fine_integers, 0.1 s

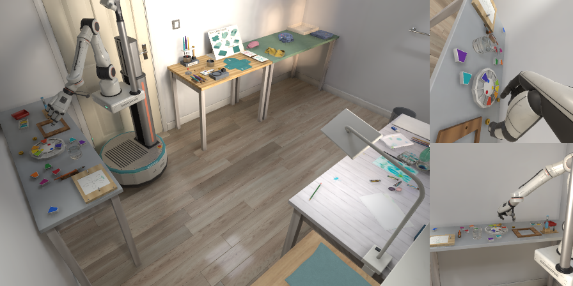R 575 193 151, 41 -48 -77, 74 68 -3, 48, tips 22 19 176, 21 114 178, 9 62 106, -14 57 93, -30 56 85. Base. Camera 1028 1972 1196, -58 -51 -64, -66 75 0
57509,19317,15078,9911,22949,-3979,4815,2154,1861,17623,2143,11432,17840,889,6180,10553,-1432,5685,9332,-3009,5575,8472,0,0,0

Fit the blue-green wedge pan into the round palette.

57121,20760,15026,8333,24051,-3471,4836,2160,1869,17624,2147,11430,17842,890,6180,10564,-1444,5698,9283,-3042,5560,8485,12,12,0
